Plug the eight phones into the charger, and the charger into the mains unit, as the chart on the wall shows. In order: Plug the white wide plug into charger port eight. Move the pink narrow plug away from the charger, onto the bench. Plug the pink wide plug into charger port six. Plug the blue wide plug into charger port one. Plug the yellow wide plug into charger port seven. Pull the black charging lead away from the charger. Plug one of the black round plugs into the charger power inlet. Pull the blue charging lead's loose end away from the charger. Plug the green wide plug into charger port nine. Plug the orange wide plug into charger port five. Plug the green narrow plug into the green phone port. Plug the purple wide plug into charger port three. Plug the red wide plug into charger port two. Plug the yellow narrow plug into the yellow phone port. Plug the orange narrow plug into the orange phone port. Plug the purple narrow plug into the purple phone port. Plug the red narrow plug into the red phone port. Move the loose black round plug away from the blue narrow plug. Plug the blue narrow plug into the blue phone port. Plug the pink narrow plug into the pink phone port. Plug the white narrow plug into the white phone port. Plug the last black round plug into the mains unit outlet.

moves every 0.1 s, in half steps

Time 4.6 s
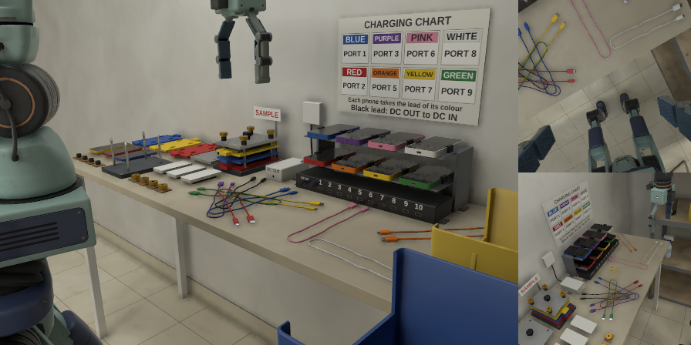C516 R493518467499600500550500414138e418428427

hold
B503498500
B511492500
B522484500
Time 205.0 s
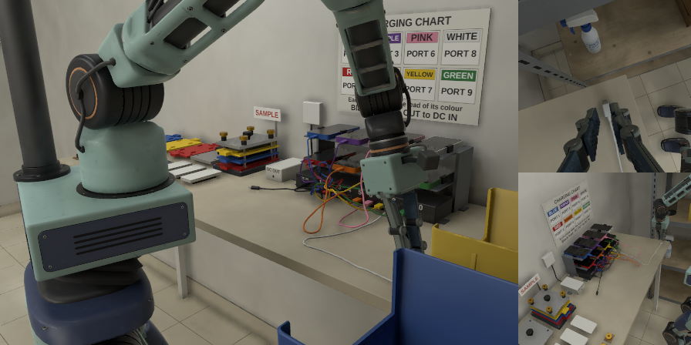C516 R563589420518596478424500435019e513470375

R497522501500498500500
R497530501
R497530501
R500526500
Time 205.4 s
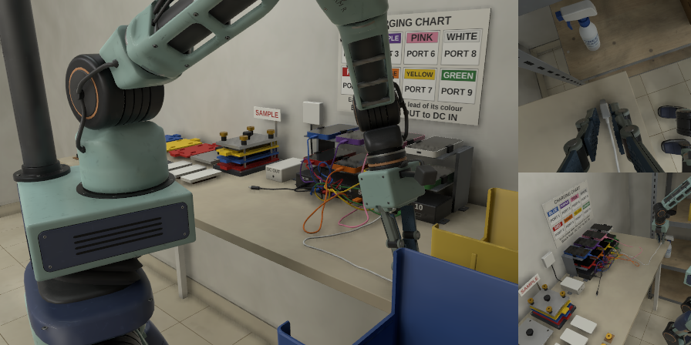C516 R562596420518596478425499434019e516473375

R500520500500500500481e510518498
R500512500
hold
hold
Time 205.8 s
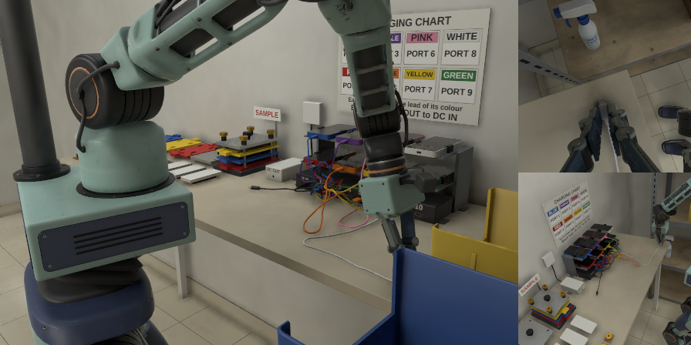C516 R562598420518596478425499434011e517476375

hold
hold
R500496500
R500484500
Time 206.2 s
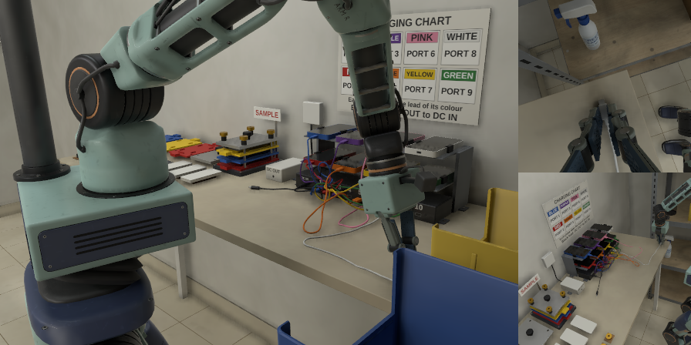C516 R562597420518596478425499434011e517475375

R500468504500498500500
R505460518500488500500
R511458535500476500500e492482509
R518450563500458500500e497484516
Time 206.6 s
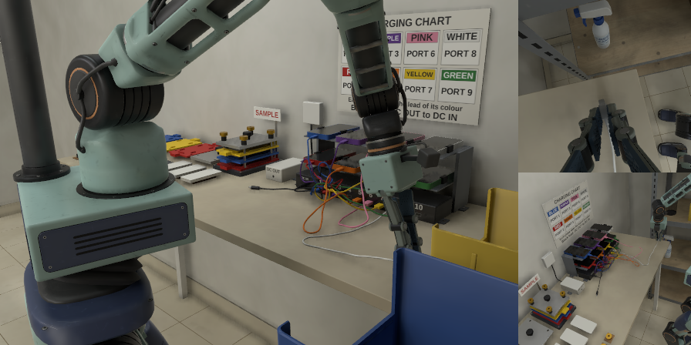C516 R564588426521596481434500424011e515470376

R526442586500442500500e503484523
R526438599500434500500e507488525
R528438600500432500500e508494521
R528438600500430500500e510500517
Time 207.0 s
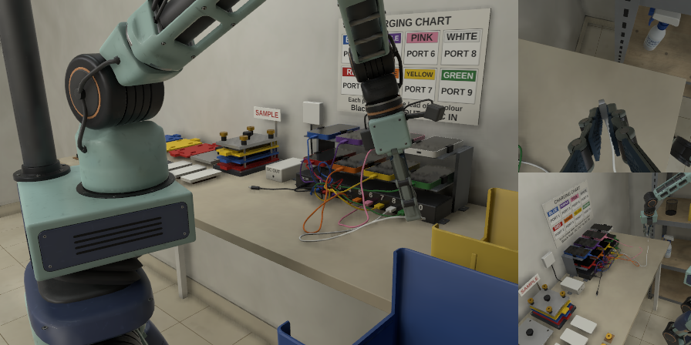C516 R570574447528596493480499402011e516468381

R527442597500432500500e513508515
R526454590501440498500
R525466583503448499500
R523476582502452501500
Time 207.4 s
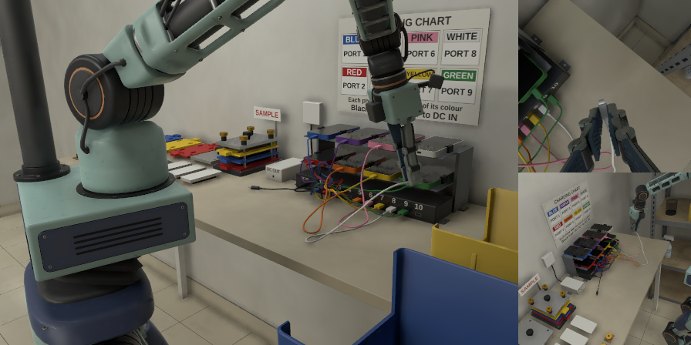C516 R575565467527596507523500403011e520470386

R522482584500452500500e532532532
R524484585501452498500e533536534
R523484582501452498500e531536538
R519486572501454498500
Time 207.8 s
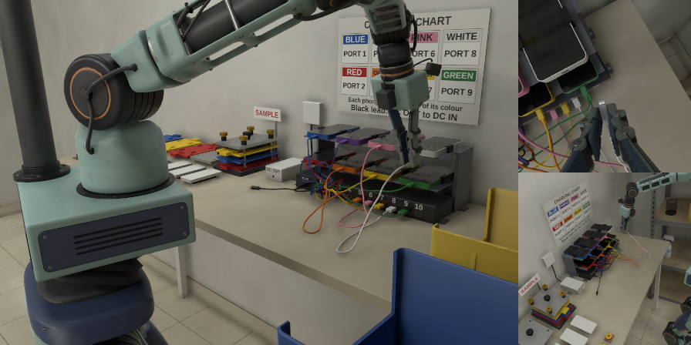C516 R580561486523596516557500418011e527478395

R516488562501458498500
R514490543501474498500
R509496528500488500500
R513498521
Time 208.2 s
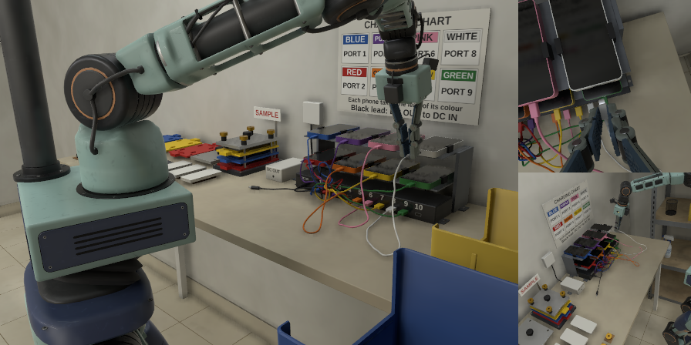C516 R583560494520596520571500429011e531482401

R514498517
R510498513503500499500
R503500503
hold
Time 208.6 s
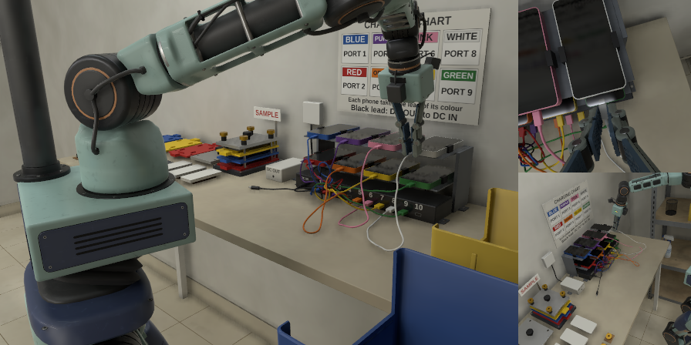C516 R585560496520596521571500429011e531482404

hold
hold
R503500503497500501500
R508500506497500503500
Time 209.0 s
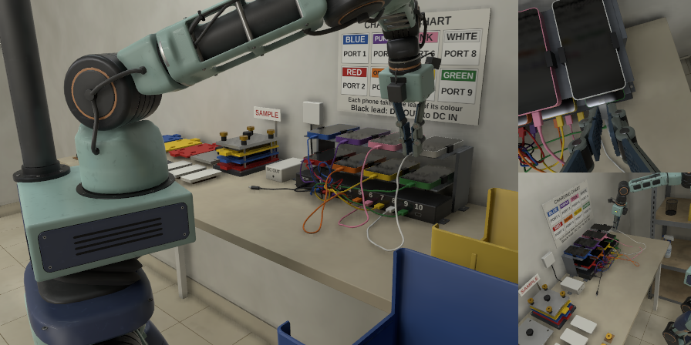C516 R585559497520596520571500429011e532482404

R510500507
R508500506
R508500508e505510509
R510500511
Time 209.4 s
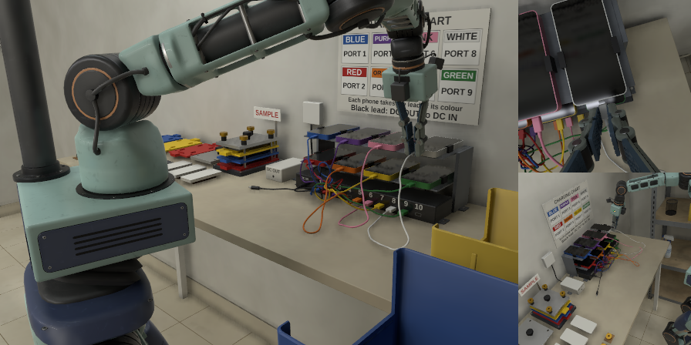C516 R587560498518596519571500429011e533484407

R512500512
R513500515
R513500515
hold
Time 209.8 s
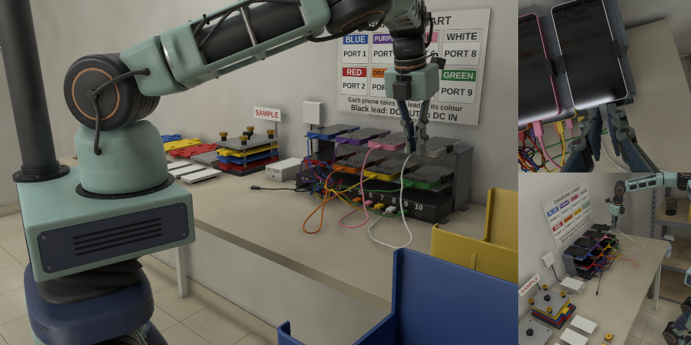C516 R588560499518597518571500429011e533485410

R504500506
R501500503
R498500499
R496498498
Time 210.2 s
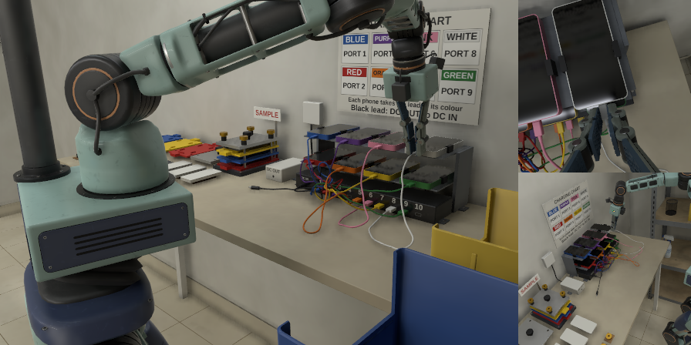C516 R588560499519596519571500429011e533484408

R496498498
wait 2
R496498498500500500510
R496498498500500500508
hold
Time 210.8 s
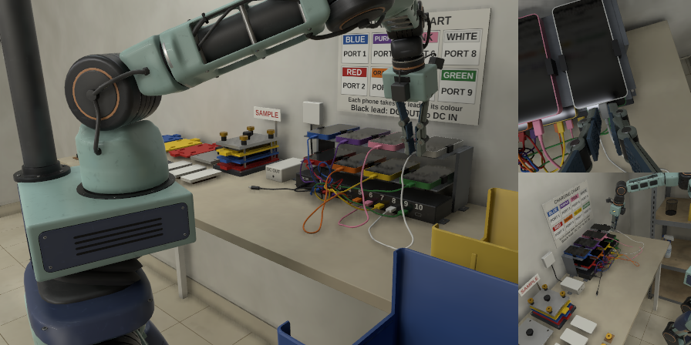C516 R587560499519596520571500429019e533484407

hold
R499492497
R494478493
R477470488500494500500
